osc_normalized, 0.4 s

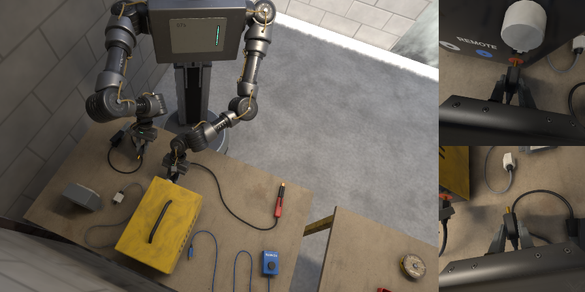R 424 -285 92, 48 -23 -85, -43 -90 0, 25. L 576 -160 64, 45 -27 -85, -52 -86 0, 25. Base. Camera 970 -104 1238, -41 14 -90, 14 99 9

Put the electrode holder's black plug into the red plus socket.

[0.000, 0.000, 0.000, 0.000, 0.000, 0.000, 1.00, 0.110, -0.067, -0.003, 0.000, 0.000, 0.000, 0.99, -0.001, 0.000, 0.001]
